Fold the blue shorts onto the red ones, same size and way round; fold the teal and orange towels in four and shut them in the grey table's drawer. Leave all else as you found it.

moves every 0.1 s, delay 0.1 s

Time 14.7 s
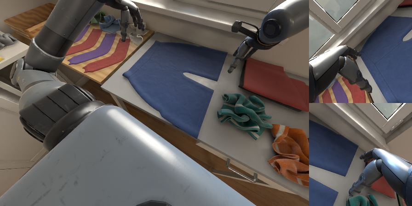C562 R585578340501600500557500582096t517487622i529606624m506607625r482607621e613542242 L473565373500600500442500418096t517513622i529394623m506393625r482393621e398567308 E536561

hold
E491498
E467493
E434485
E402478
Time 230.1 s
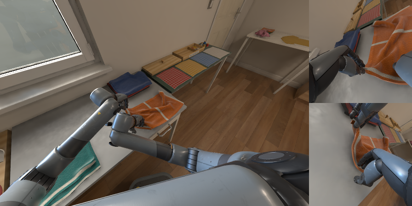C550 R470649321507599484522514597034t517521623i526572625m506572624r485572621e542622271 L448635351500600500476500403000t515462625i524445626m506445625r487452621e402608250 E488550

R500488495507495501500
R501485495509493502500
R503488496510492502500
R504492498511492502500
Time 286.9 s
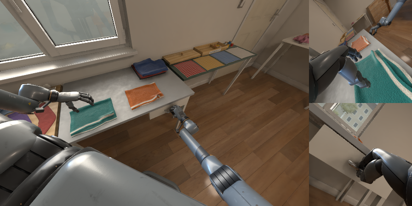C551 R533675372468569565469428562000t516538621i524552623m506549624r487556621e563616251 L389627347518598509414520452080t517501624i528406625m506405625r483405621e389523281 E522550

R506494491
R505494492
R504494494
hold
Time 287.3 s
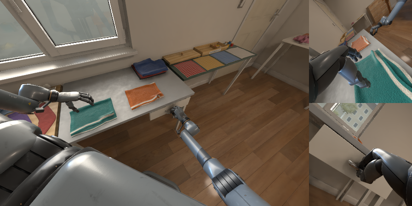C551 R535675370468569565469428562000t516538621i524552623m506549624r487556621e564617249 L390627347518598509414520452080t517501624i528406625m506405625r483405621e389523281 E522550

R503494496
hold
R504494495
R505494492
R507494488
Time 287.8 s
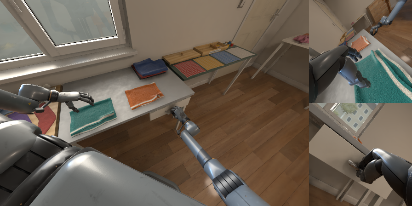C551 R535675370468569565469428562000t516538621i524552623m506549624r487556621e565617248 L390627347518598509414520452080t517501624i528406625m506405625r483405621e389523281 E522550

R510494483
R511494479
R512494478
R512494478
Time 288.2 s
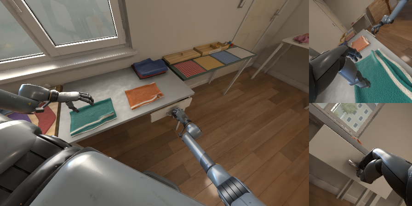C551 R537675364468569565469428562000t516538621i524552623m506550624r487556621e568619242 L390627347518598509414520452080t517501624i528406625m506405625r483405621e389523281 E522550

R512494478
R512494478
R512495478
R512495478
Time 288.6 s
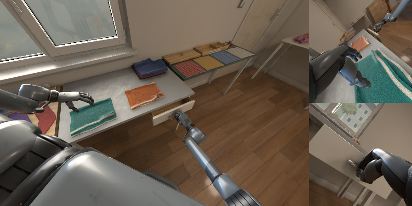C551 R541675357468569565469428562000t516538621i524552623m506550624r487556621e573621233 L390627347518598509414520452080t517501624i528406625m506405625r483405621e389523281 E522550

R512494477
R511494477
R511495478
R511495478
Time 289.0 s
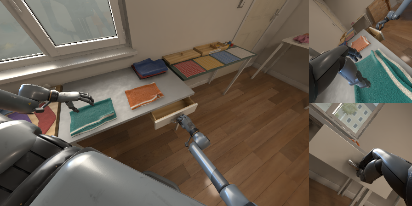C551 R545675349468569565469428562000t516539621i524552623m506550624r487556621e576622225 L389627347518598509414520452080t517501624i528406625m506405625r483405621e389523281 E522550

R511495478
R511494478
R510495479
R509495481
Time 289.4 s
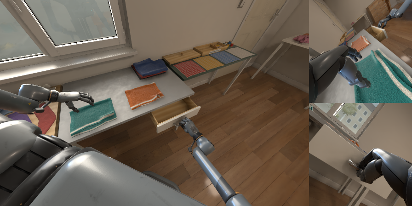C551 R549675341468569565469428562000t516539621i524552623m506549624r487556621e580622218 L389627347518598509414520452080t517501624i528406625m506405625r483405621e389523281 E522550

R508495484
R506495488 L500498498
hold
hold
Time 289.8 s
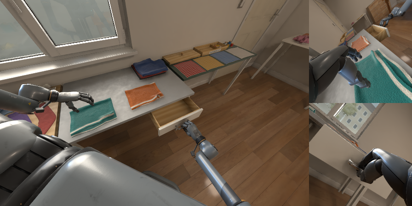C551 R551675337468569565469428562000t516539621i524552623m506549624r487556621e581621214 L389627347518598510414520452080t517501624i528406625m506405625r483405621e389523281 E522550

R502494495
R503494493
R504494491
R505494490
R505495490
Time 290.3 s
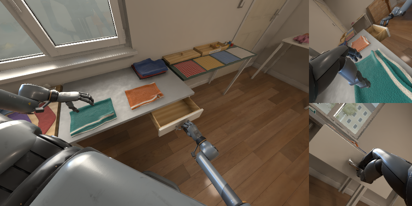C551 R552675336468569565469428562000t516539621i524552623m506549624r487556621e582621213 L389627347518598509414520452080t517501624i528406625m506405625r483405621e389523281 E522550

R504495490
R504494490
R505494490
R505495490
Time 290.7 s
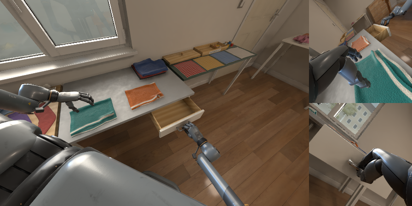C551 R553675333468569565469428562000t516539621i524552623m506549624r487556621e582621211 L389627347518598509414520452080t517501624i528406625m506405625r483405621e389523281 E522550

R504495490
R505495490
R505495490
R505495490
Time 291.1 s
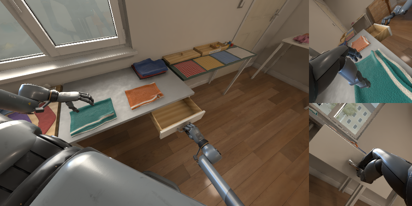C551 R554675331467569565469428562000t516539621i524552623m506549624r487556621e583620209 L389627347518598509414520452080t517501624i528406625m506405625r483405621e389523281 E522550

R504495490
R504495490
R505495490
R505495489
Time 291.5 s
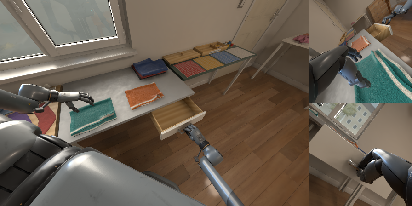C551 R555675329467569565469428562000t516539621i524552623m506549624r487556621e584620207 L389627347518598509414520452080t517501624i528406625m506405625r483405621e389523281 E522550

R505495489
R504495490
R504495490
R504495490
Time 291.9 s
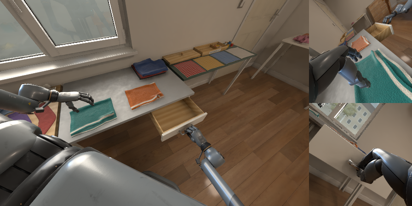C551 R556675327468569565469428562000t516539621i524552623m506549624r487556621e584619205 L389627347518598509414520452080t517501624i528406625m506405625r483405621e389523281 E522550

R504495490
R504495490
R505495489
R505495489
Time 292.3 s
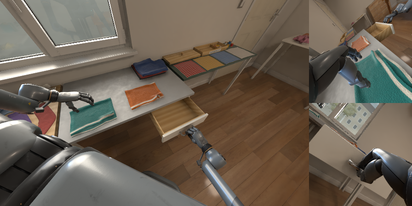C551 R557675325467569565469428562000t516539621i524552623m506549624r487556621e585619203 L389627347518598509414520452080t517501624i528406625m506405625r483405621e389523281 E522550

R504495489
R504495490
R504495490
R504495490
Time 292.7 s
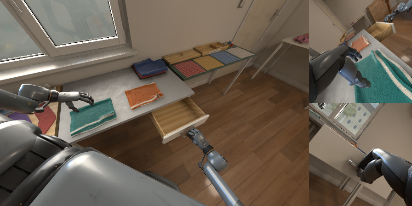C551 R558675322467569565469428562000t516539621i524552623m506549624r487556621e585618201 L389627347518598509414520452080t517501624i528406625m506405625r483405621e389523281 E522550

R504495489
R504495489
R504495490
R504495490
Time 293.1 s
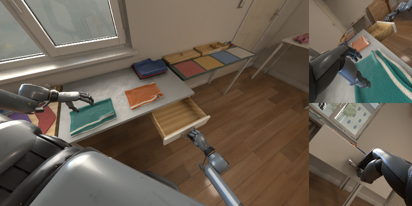C551 R560675320467569565469428562000t516539621i524552623m506549624r487556621e586617199 L389627347518598509414520452080t517501624i528406625m506405625r483405621e389523281 E522550

R504495490
R504495489
R504495489
R504495489
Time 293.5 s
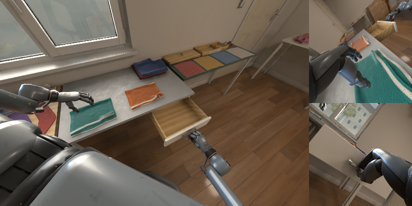C551 R561675318467569565469428562000t516539621i524552623m506549624r487556621e586617197 L389627347518598509414520452080t517501624i528406625m506405625r483405621e389523281 E522550

R504495490
R504495490
R504495489
R504495489
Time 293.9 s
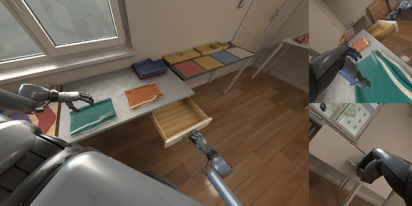C551 R562675316467569565469428562000t516539621i524552623m506549624r487556621e587616196 L389627347518598509414520452080t517501624i528406625m506405625r483405621e389523281 E522550

R504495490
R504495490
R504495489
R504495489
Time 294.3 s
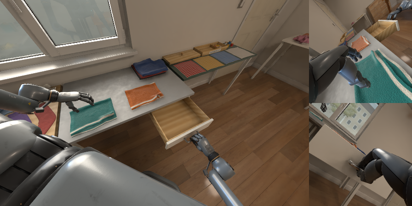C551 R563675314467569565469428562000t516539621i524552623m506549624r487556621e587615194 L389627347518598509414520452080t517501624i528406625m506405625r483405621e389523281 E522550

R504495490
R504495490
R504495489
R504495489
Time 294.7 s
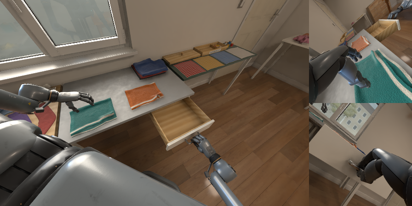C551 R564675311467569565469428562000t516539621i524552623m506549624r487556621e588614192 L389627347518598509414520452080t517501624i528406625m506405625r483405621e389523281 E522550

R504495489
R504495490
R504495488
R505495486
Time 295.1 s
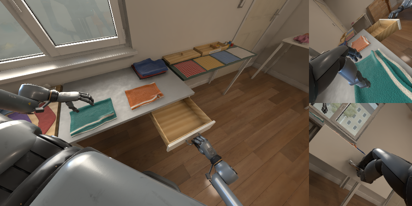C551 R565675309467569565469427562000t516540621i524553624m506550624r487556621e588614191 L389627347518598509414520452080t517501624i528406625m506405625r483405621e389523280 E522550

R500498498 B500500500
hold
R501495497501500500500t506530484i498478490m500488494
hold
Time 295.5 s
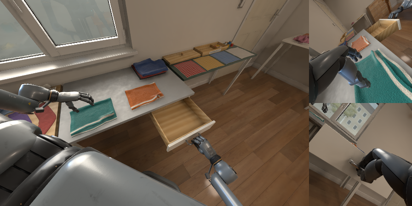C550 R564676310467569565469428562000t516542620i524552623m506548623r487555620e588614192 L389627347518598510414520452080t517501624i528406625m506405625r483405621e389523281 E522550

R501495496i498478489
Rt506531482i498477488m500488493 L500501499
Rt506532482m500487493 L501505499500500501500
L501510500499500503500
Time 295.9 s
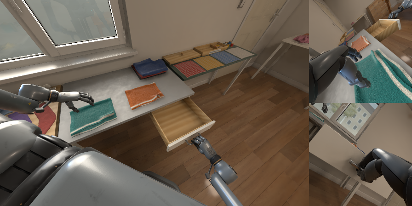C551 R565676310467569564469428562000t516542621i524552624m506548624r487554620e588614192 L389627347518598510414520452080t517501624i528406625m506405625r483405621e389523281 E522550

R501496497 L502515501498500505500
L502519502497500505500
L502520502497500505500
L502519502498500505500
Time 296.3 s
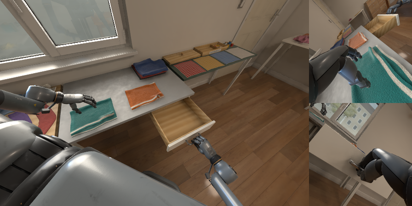C550 R564676310467569564469428562000t516542621i524552624m506547624r487554620e588614192 L390634348512599506414514452080t517501624i528406625m506405625r483405621e387527282 E522550

R501496498 L502517501498500505500
L503515501498500504500
L502511501499501503500
R500496498 L501507501500501502500
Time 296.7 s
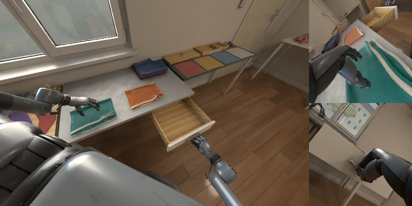C550 R565676310467569564469428562000t516542621i524551624m506547624r487554620e588614192 L391642349505600502413506451080t517501624i528406625m506405625r483405621e385533282 E522550

L500503500500500501500
L500500499
hold
hold
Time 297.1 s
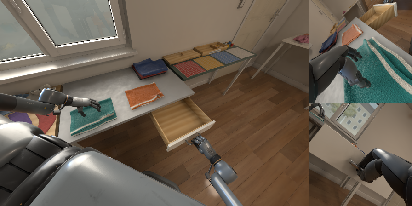C550 R564676310467569564469428562000t516542621i524551624m506547624r487554620e588614192 L391644350503600502413504452080t517501624i528406625m506405625r483405621e385535282 E522550

hold
hold
L500499497
hold
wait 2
